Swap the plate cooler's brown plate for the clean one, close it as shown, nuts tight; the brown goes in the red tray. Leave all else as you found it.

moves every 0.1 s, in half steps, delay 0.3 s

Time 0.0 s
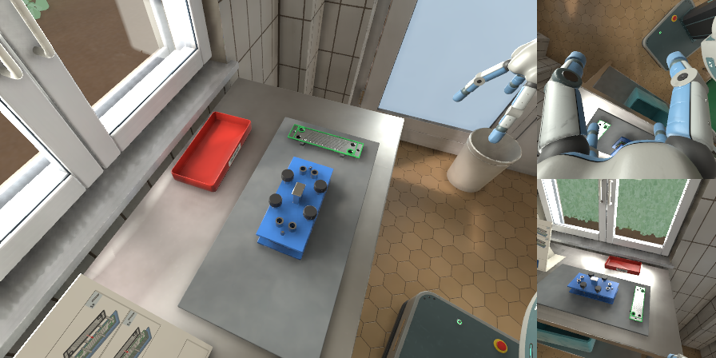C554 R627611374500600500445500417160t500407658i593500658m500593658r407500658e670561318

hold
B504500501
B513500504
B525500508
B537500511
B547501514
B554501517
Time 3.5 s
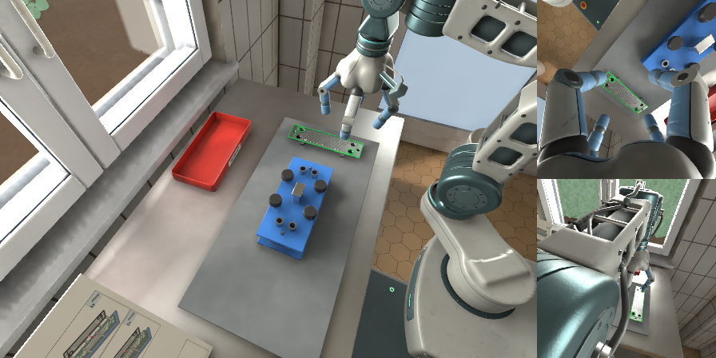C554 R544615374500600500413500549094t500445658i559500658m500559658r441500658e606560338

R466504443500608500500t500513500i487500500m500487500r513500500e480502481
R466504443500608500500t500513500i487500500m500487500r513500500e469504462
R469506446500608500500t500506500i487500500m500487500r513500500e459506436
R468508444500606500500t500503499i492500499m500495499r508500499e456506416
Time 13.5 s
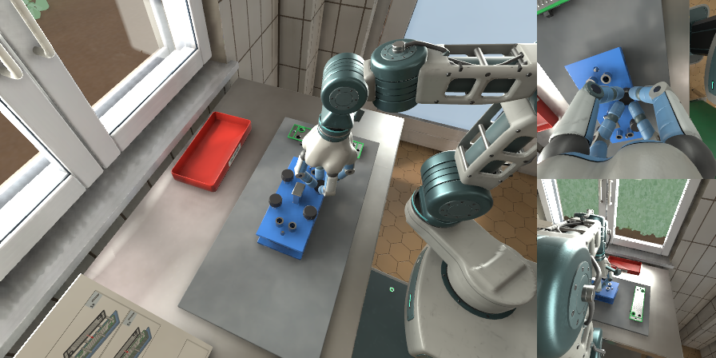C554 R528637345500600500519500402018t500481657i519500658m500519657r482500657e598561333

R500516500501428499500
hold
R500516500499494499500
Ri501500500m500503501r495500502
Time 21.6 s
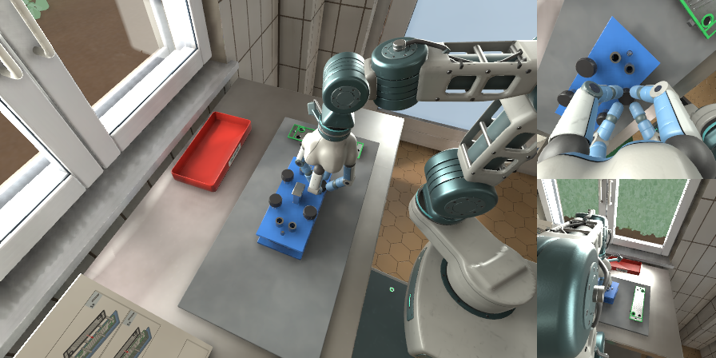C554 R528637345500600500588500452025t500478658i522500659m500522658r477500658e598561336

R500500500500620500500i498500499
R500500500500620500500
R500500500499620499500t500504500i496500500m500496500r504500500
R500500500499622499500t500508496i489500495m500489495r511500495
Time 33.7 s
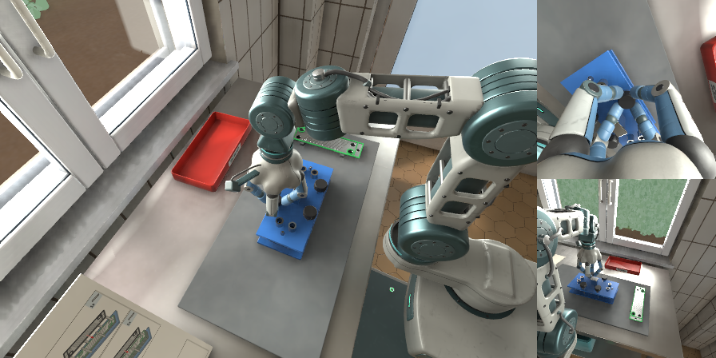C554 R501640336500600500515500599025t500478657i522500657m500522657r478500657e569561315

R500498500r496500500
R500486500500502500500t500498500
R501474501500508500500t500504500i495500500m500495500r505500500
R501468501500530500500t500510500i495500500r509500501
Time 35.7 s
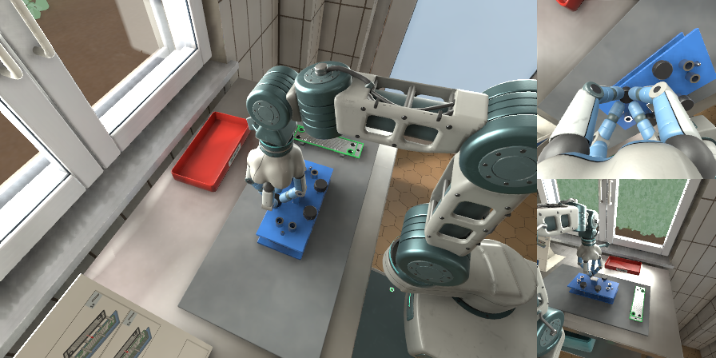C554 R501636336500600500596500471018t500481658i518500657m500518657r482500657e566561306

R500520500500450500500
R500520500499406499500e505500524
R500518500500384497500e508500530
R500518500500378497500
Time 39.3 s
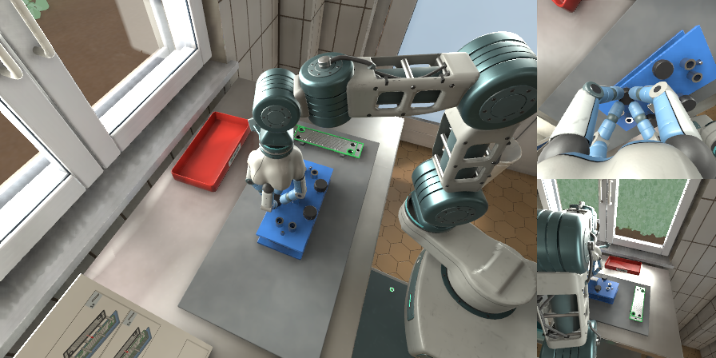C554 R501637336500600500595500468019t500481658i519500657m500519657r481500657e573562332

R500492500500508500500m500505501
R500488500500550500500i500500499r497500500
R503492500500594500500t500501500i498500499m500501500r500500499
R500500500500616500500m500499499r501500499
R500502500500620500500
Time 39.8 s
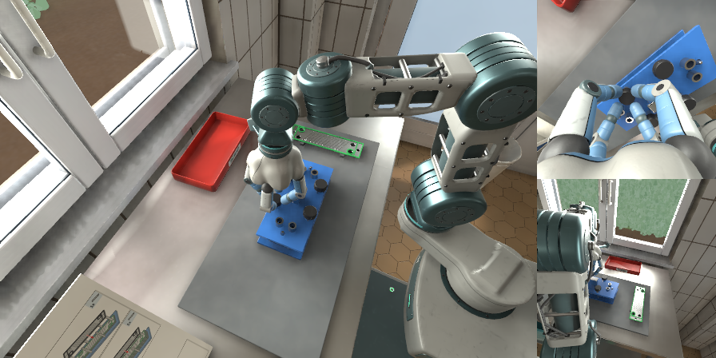C554 R501637336500600500594500466026t500477658i524500659m500522658r477500658e573562332

R500500500500620500500i499500500
R500500500500622500500t500504500i496500500m500496500r504500500
R500500500500622500500t500507497i489500495m500489495r511500495
R500500500499620499500t500503500i497500500m500497500r503500500e497500494
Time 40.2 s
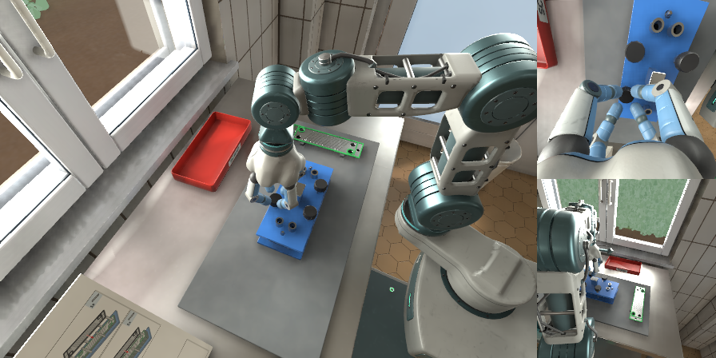C554 R501636336500600500543500410026t500478658i523500658m500523658r477500657e573562330

R500500500499620499500t500509495i486500493m500487493r513500493
R500500503500620500500t500498501i503500502m500503502r497500502
R499500499500620500500
R500500500500620500500t500495503
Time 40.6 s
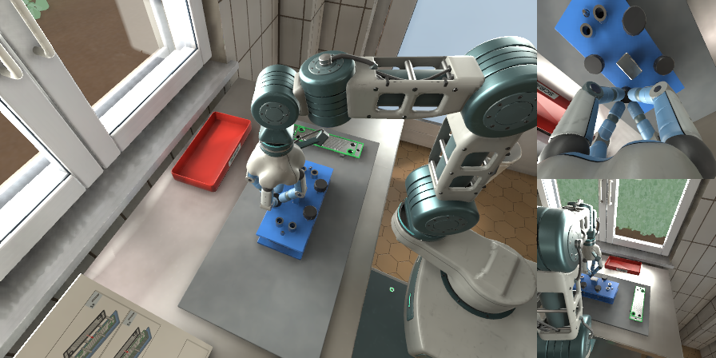C554 R501636336500600500456500410014t500483656i516500655m500516655r484500655e572561328

R501502501500620500500
R500500500500620500500
R499500499500620500500
R500500500500622500500
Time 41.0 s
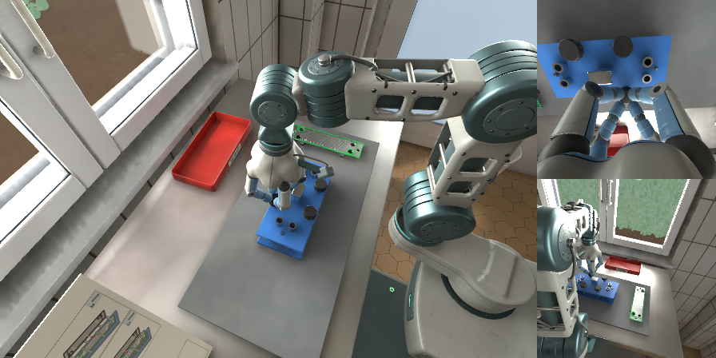C554 R501636336500600500402500479017t500482657i518500657m500517657r482500657e572561324

R501500501500622500500
R500500500500620500500
R500500500500620500500
R500500500500620500500
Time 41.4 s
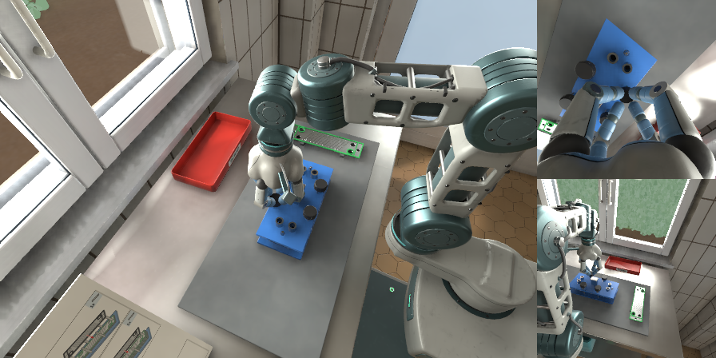C554 R501636336500600500423500564018t500481658i519500657m500518657r481500657e571561320

R500500500500620500500
R500500500500620500500
R500500500500620500500
R501500499500620500500
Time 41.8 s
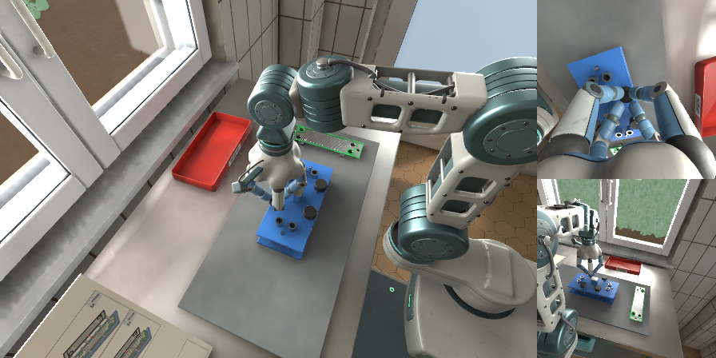C554 R501636336500600500513500599018t500481658i519500657m500518657r481500657e569561314

R500500500501620501500
R500500500501616501500e495500485
R500500500500594500500
R500500500500570500500
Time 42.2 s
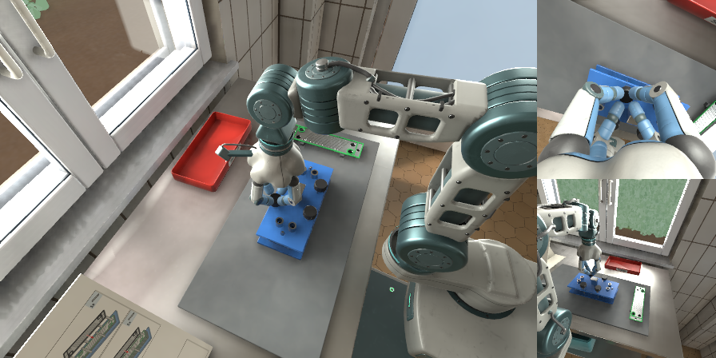C554 R501636336500600499580500561018t500481658i519500657m500518657r481500657e568561310

R500500500500558500500
R499500499500554500500e490502482
R500500500500538500500
R501500499501516499500
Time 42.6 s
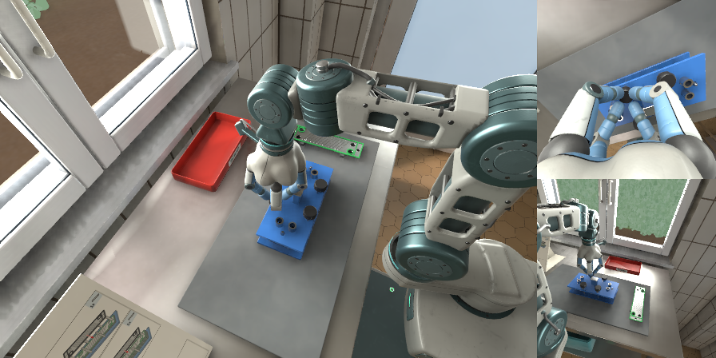C554 R501636336500600500600500494018t500481658i519500657m500518657r481500657e567561307

R501500501
Re496500493
hold
hold
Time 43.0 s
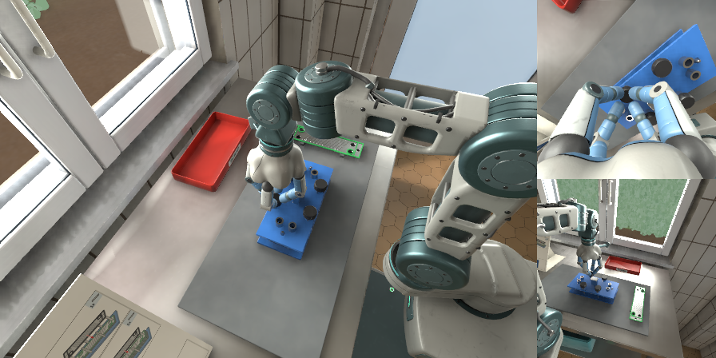C554 R501636336500600500594500467018t500481658i519500657m500518657r481500657e566561304

hold
hold
R500512500
R500524500500492500500
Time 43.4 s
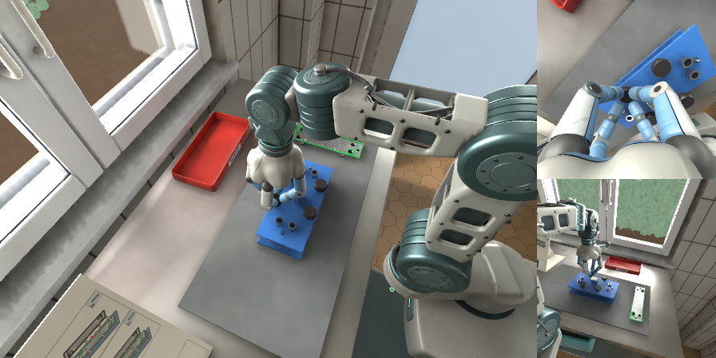C554 R501636336500600500594500467018t500481658i519500657m500518657r481500657e565561304

R500518500500450500500
R500514500500404500500
R500514500499382499500m500501501
R500514500499378499500
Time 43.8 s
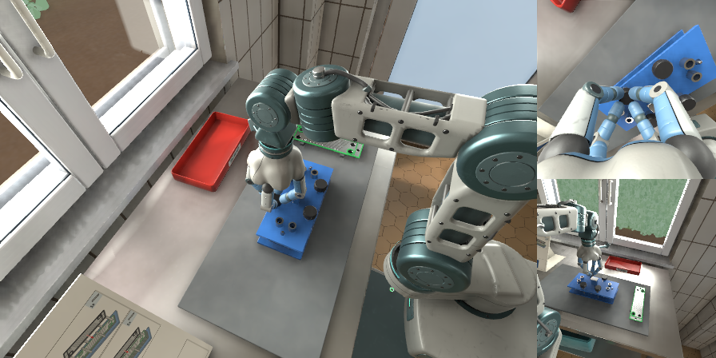C554 R501637336500600500595500469018t500481657i518500657m500518657r482500657e565561304

R500514500500378497500r500500501
R500514500500378497500
R500514500499378499500r499500501
R500514500499378499500r499500501
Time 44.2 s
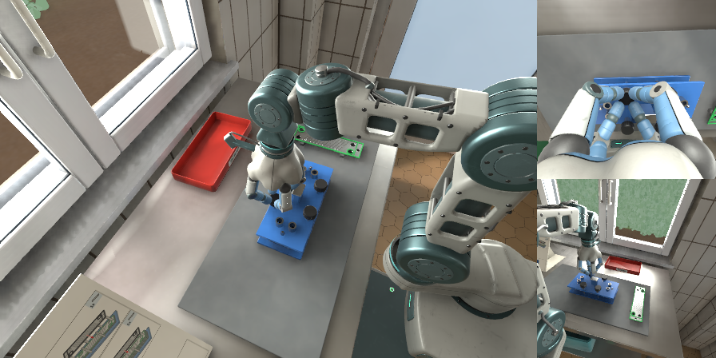C554 R501637336499600500589501545018t500481657i519500657m500518657r482500657e567561307

R500514500500378500500i501500501m500501501
R500514500499378499500
R500514500500376497500
R500514500500376497500
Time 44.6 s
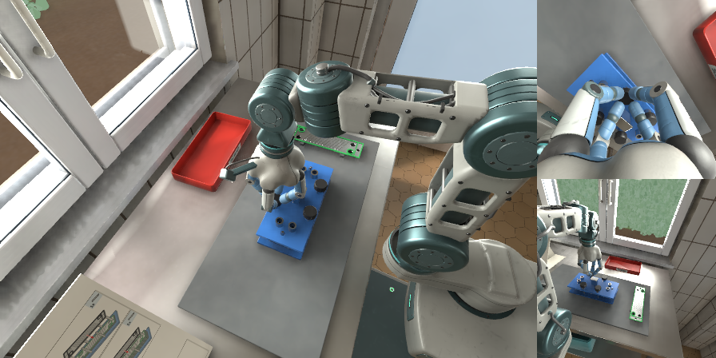C554 R501637336499600500521500598018t500481657i519500657m500518657r482500657e568561311

R500514500499378499500
R500514500499378499500m500501501r499500501
R500514500500378500500
R500514500501378499500
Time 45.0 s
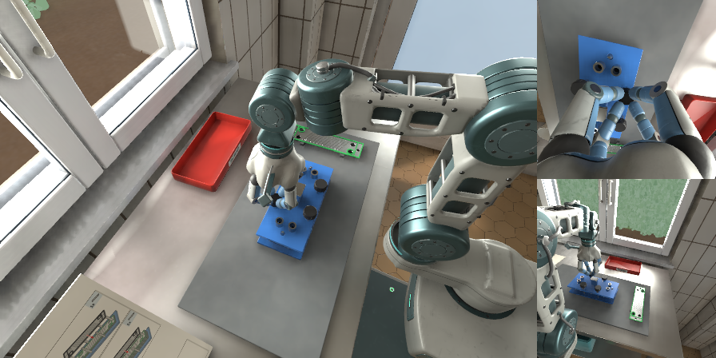C554 R501637336500600500436499577018t500481657i519500657m500519657r481500657e570561316

R500514500500378497500
R500514500500378497500
R500514500499378499500i501500501r499500501
R500514500500378500500
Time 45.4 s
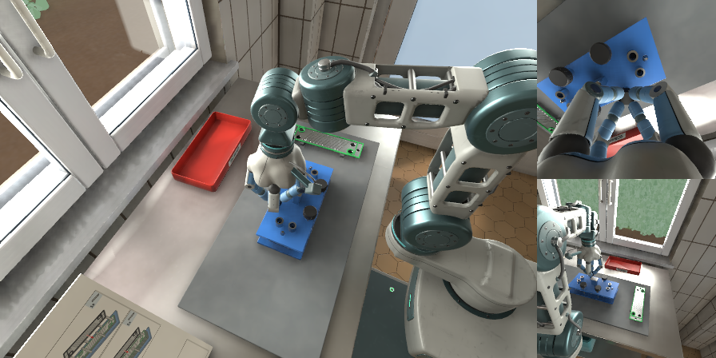C554 R501637336499600500400499498018t500481657i519500657m500518657r481500657e571561320

R500514500501378499500
R500514500501378499500m500502501
R500514500500376497500t500500501
R500514500499376499500
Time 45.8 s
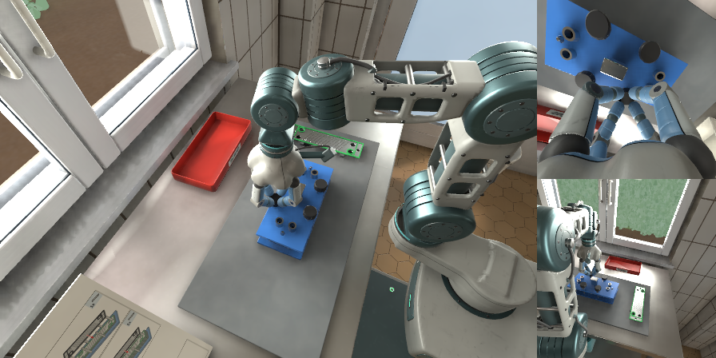C554 R501637336499600500439500421018t500481657i519500657m500518657r481500657e572561325

R500514500500378500500
R500514500500378500500
R500514500501378499500
R500516500501386499500
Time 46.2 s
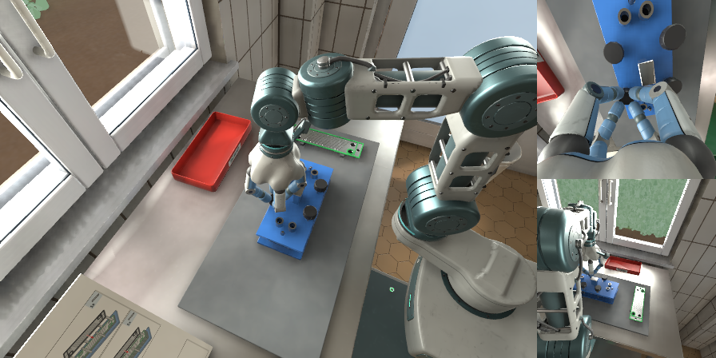C554 R501637336500600500525500403018t500481658i519500658m500519657r481500658e572561328

R500516500499428499500
R500514500499472499500
hold
hold
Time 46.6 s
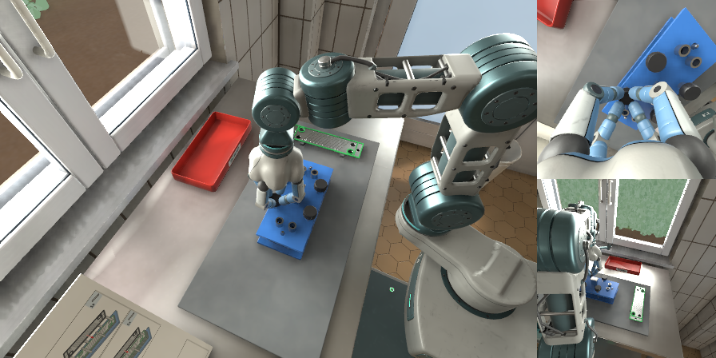C554 R501637336499600501590501457018t500481658i519500658m500519657r481500658e573562330

R500502500t500496499i504500501m500505501r495500501
R500492500500508497500i505500501m500506501r494500501
R500492500500550500500t500496500
R500494500500594500500t500499500i501500499m500500499r499500499
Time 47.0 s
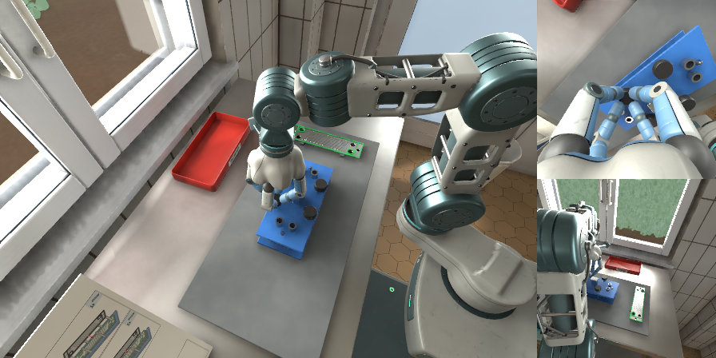C554 R501637336499600500595501468018t500481658i519500658m500519658r481500658e573562331

R500498500500616500500r501500499
R500500500500620500500t500501500i499500499
R500500500500620500500r501500500
R500500500500620500500t500504500i496500500m500496500r504500500
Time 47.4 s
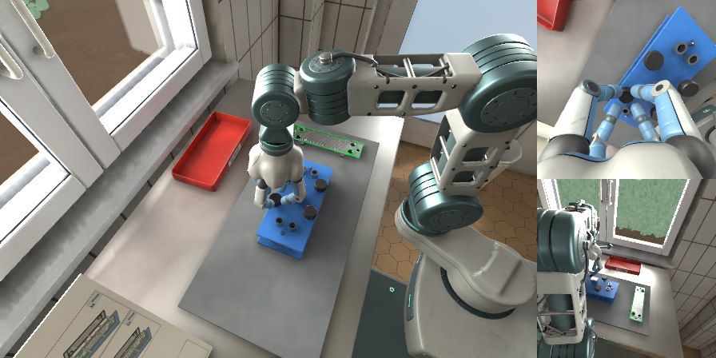C554 R501635336500600500578500437028t500477657i523500658m500524658r476500658e573562330

R500502500499622499500t500507497i489500495m500489495r512500495
R500502500499622499500t500502500i497500500m500497500r503500500
R500500500500620500500t500509496i487500493m500486493r514500493
R500500500501620499500t500498502i503500502m500503502r497500502
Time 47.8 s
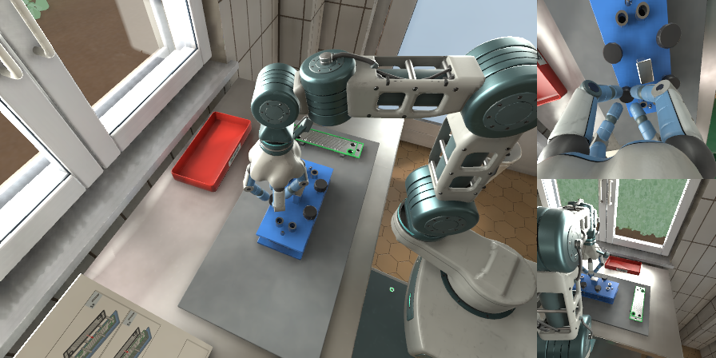C554 R501635336500600500499500400024t500479657i522500657m500522657r478500658e573561327

R501500499500620500500t500505498i491500496m500491496r509500496
R500500500500620500500t500495502i506500503m500506503r493500503
R500500500500620500500i506500503
R500500500500620500500t500496502m500506503
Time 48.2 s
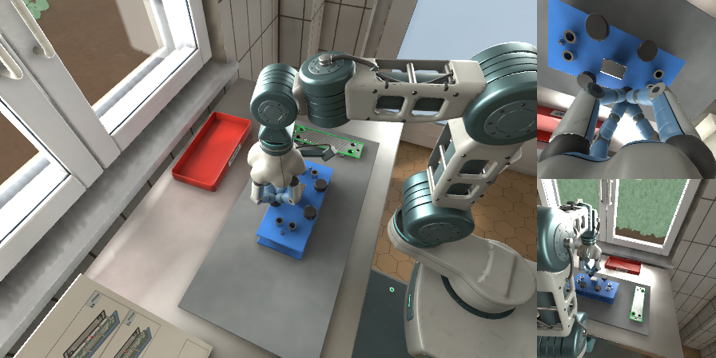C554 R501635336500600500421500439008t500486655i512500654m500512654r488500654e572561323

R500500500500620500500
R500500500500620500500
R500500500500620500500e495500485
R500500500500622500500
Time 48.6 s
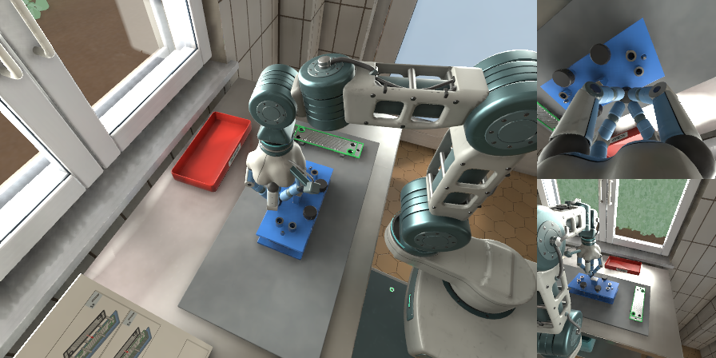C554 R501635336500600500403500524017t500481657i518500657m500517657r482500657e571561319

R501500501500622500500
R500500500500620500500
R500500500500620500500
R500500500500620500500
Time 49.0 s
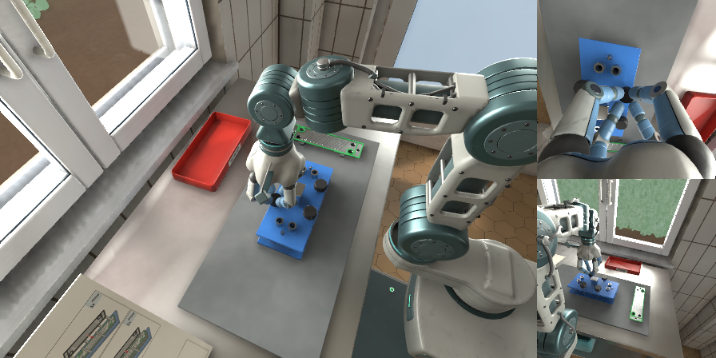C554 R501635336500600500458500591018t500481658i519500657m500518657r481500657e570561315

R500500500501620501500
R500500500501620501500
R500500500500620500500
R500500500500620500500
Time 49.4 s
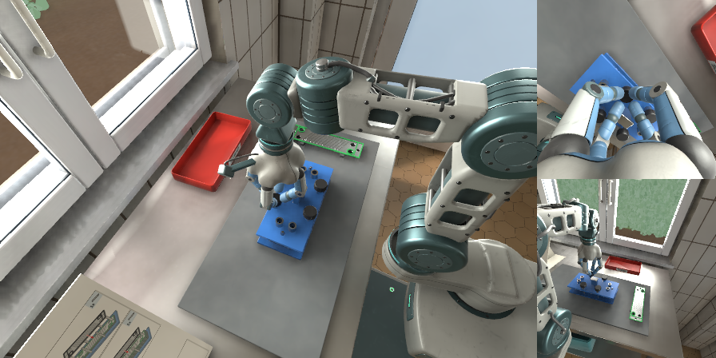C554 R501635336500600500545500589018t500481658i519500657m500518657r481500657e568561310

R500500500500620500500
R500500500500612500500
R500500500500570500500
R500500500501526499500
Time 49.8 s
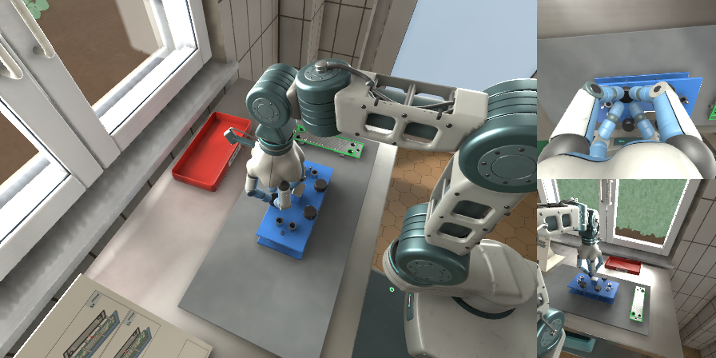C554 R501635336500600500600500509018t500481658i519500657m500518657r481500657e565561304

hold
hold
R500512500
R500524500500492500500
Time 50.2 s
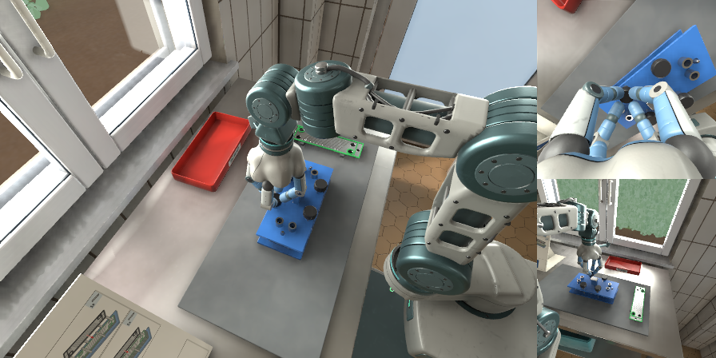C554 R501635336500600500594500466018t500481658i519500657m500518657r481500657e565561303

R500518500500450500500
R500514500500404500500
R500514500499382499500r500500501
R500514500499378499500
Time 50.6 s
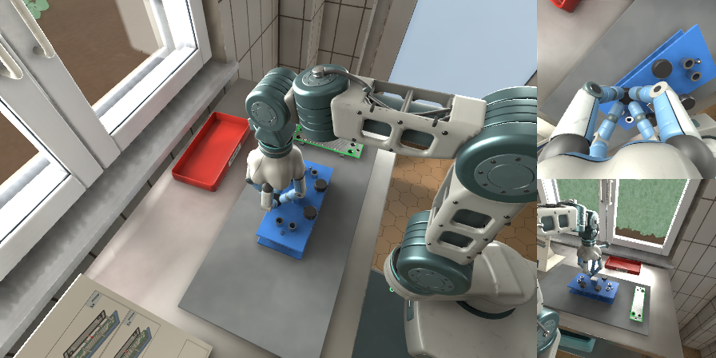C554 R501637336500600500595500468018t500482657i519500657m500518657r481500657e564561303

R500514500499378499500
R500514500500376500500m500501501e509500528
R500514500501376499500e511500529
R500514500500378497500
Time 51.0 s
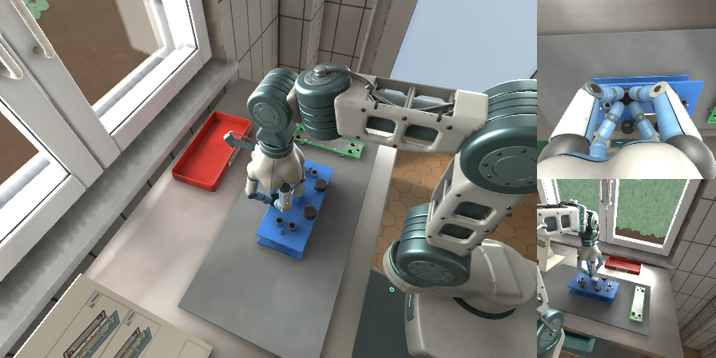C554 R501637336500600500590500544018t500482657i519500657m500518657r482500657e566561306

R500514500499378499500r499500501
R500514500499378499500t500499501
R500514500500378497500m500501501
R500514500500378497500
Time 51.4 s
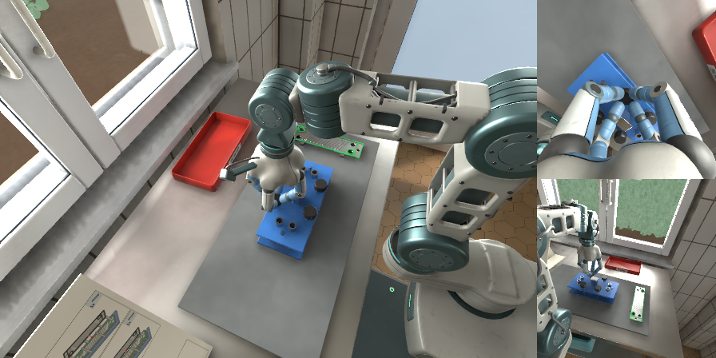C554 R501637336499600501521499598018t500482657i519500657m500518657r482500657e568561311

R500514500499376499500i500500501
R500514500499376499500
R500514500500378497500
R500514500501378499500
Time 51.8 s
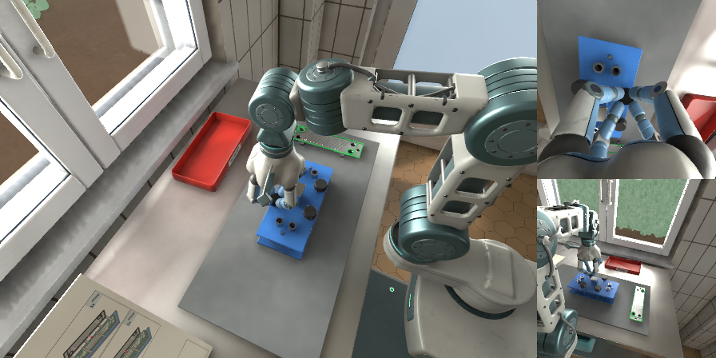C554 R501637336500600501437499577018t500481657i519500657m500518657r481500657e570561316

R500514500500378500500
R501514501499378499500
R500514500500378497500m500502500
R500516500500378497500
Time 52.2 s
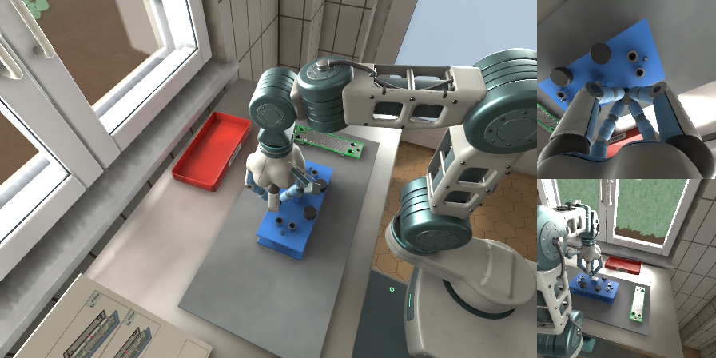C554 R501636336500600501400500498018t500481658i519500658m500518658r481500658e571561321

R500514500500376500500
R500514500500376500500m500501501
R500514500500378500500
R500514500500378497500i501500500
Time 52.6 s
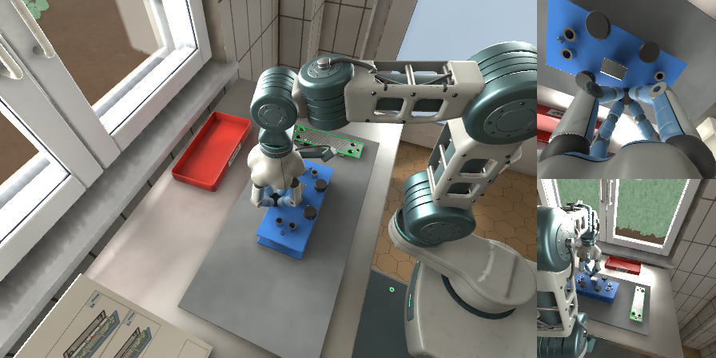C554 R501636336500600500439500421019t500481658i519500658m500519657r481500658e572561325

R500514500500378497500
R500514500500378500500
R500514500500376500500t500499500
R500514500500384497500m500499500
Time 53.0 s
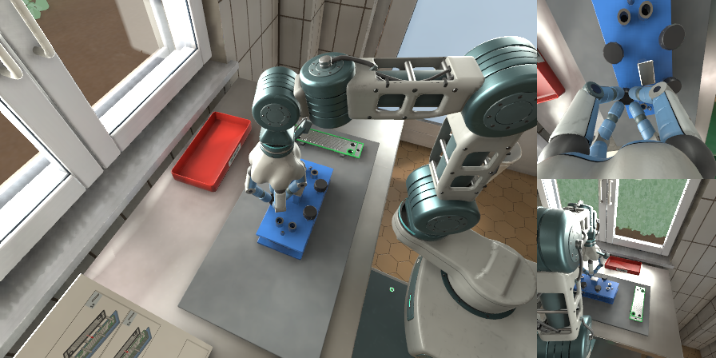C554 R501636336500600500525500403019t500481658i518500658m500520658r481500658e572561328

R500514500500428497500
R500514500499474499500
R500514500500494500500
Rm500499500
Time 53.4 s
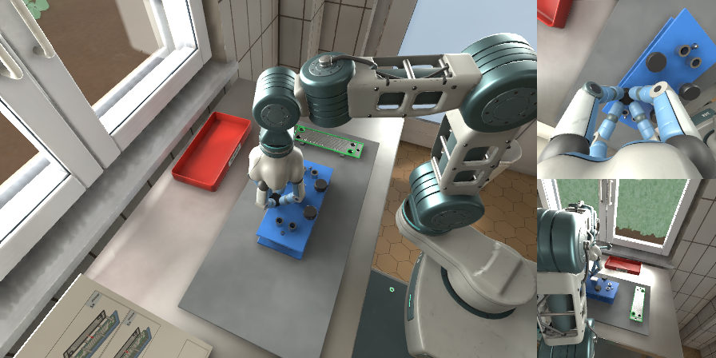C554 R501636336500600500590501457019t500481657i519500657m500520658r481500658e573562331

Rt500499501
R500510500t500496501i503500500m500502500r496500501
R500490500t500495501i504500500m500503500r495500501
R500472500500508497500t500492501i507500501m500506500r492500501
